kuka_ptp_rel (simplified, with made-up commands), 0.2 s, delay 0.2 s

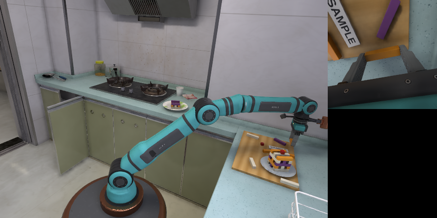R joints 61 43 47 0 90 29, 548 -863 439, 0 0 -100, 100 2 0, 68. Base. Camera -697 -561 1030, 85 36 -39, 41 -91 6

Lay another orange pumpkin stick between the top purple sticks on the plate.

GRIP(67.4)
